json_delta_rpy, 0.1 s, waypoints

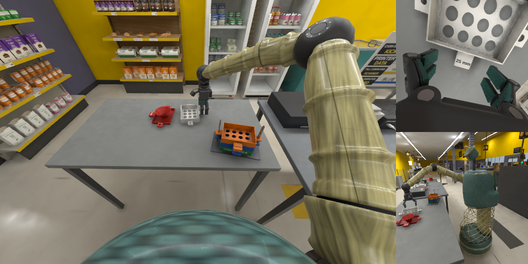R 866 -42 53, 0 0 -100, 100 8 0, 100. Base. Head -1 45. Camera 132 -1 567, 71 -1 -71, -1 -100 0

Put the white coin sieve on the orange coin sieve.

{"arm": {"position": {"x": 0.1, "y": 1.0, "z": -2.8}, "rotation": {"roll": 0.0, "pitch": -0.1, "yaw": 0.1}}, "head": {"pan": 0.1, "tilt": 0.0}}
